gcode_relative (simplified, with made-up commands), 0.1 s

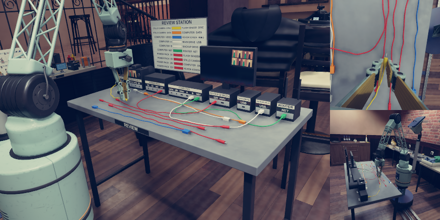R 565 203 58, 0 0 -100, -100 10 0, 10. Base. Camera -251 -874 466, 67 65 -36, 67 -74 -8

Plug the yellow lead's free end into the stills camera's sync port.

G91 G1 X11.9 Y14.0 Z3.4 A0.1 B-0.2 C6.8 S0.0
